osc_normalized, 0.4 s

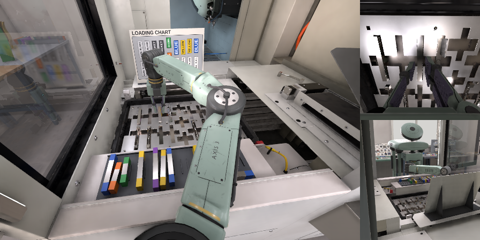R 841 13 101, 0 0 -100, 0 -100 0, 24. Base. Head -8 41. Camera 239 -11 542, 75 -10 -66, -14 -99 0

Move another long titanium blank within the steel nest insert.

[0.002, -0.002, -0.097, 0.000, 0.000, 0.000, 0.60, 0.000, 0.000, 0.000, 0.000, 0.000]
